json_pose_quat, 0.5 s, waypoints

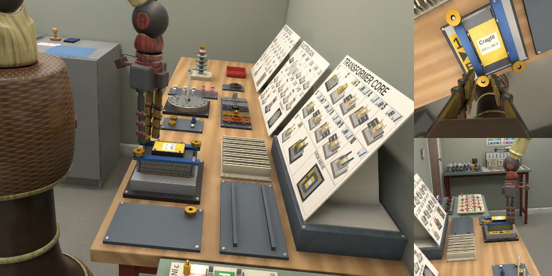R 349 -288 102, -1 0 -100, -72 -69 0, 33. Base. Camera 113 -1156 498, 39 83 -41, 92 -39 9
{"arm": {"position": [0.349, -0.288, 0.102], "rotation": [0.000, -0.920, 0.391, 0.004], "gripper": 0.033}, "base": [0.000, 0.000, 0.000]}

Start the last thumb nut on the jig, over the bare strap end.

{"arm": {"position": [0.363, -0.359, 0.122], "rotation": [0.003, -0.999, 0.048, 0.006], "gripper": 0.037}, "base": [0.000, 0.000, 0.001]}
